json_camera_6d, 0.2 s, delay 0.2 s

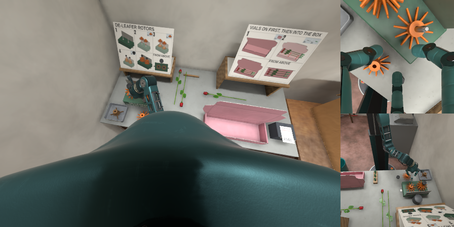R -201 -121 779, -10 11 99, 99 -7 11, 51, tips 0 -33 152, 29 17 152, -30 17 153. Base. Camera 863, 0 -38 -93
{"arm": {"position": [-0.201, -0.121, 0.779], "rotation": [-0.079, -0.992, 0.102, 0.992, -0.067, 0.110], "gripper": 0.051, "thumb": [0.000, -0.033, 0.152], "index": [0.029, 0.017, 0.152], "middle": [-0.030, 0.017, 0.153]}, "base": [0.000, 0.000, 0.000]}

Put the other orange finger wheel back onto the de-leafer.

{"arm": {"position": [-0.213, -0.028, 0.815], "rotation": [0.140, -0.981, 0.137, 0.977, 0.158, 0.139], "gripper": 0.051, "thumb": [0.000, -0.033, 0.152], "index": [0.029, 0.016, 0.152], "middle": [-0.030, 0.017, 0.152]}, "base": [0.000, 0.000, 0.000]}
